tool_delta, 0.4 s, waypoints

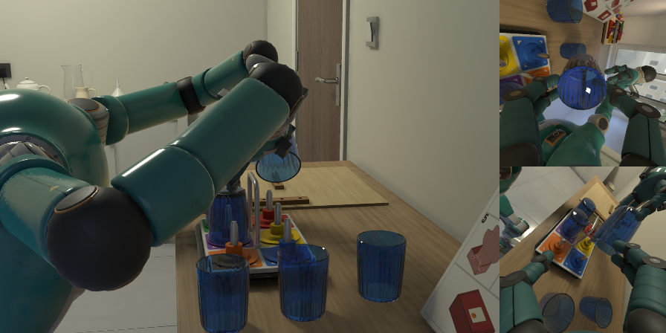R 4 210 942, -10 55 83, 66 -59 47, 87, tips 0 -53 146, 12 51 147, -12 51 147. L 39 189 1097, 7 53 -85, 7 -85 -52, 62, tips 0 40 145, 12 -40 146, -12 -39 146. Base. Camera 436, 0 22 97, 100 1 0

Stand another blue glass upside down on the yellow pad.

R482439481538464499501t500500500i500500500m500500500 L509504529552503499485t500474494i500522496m500521496 B500500500
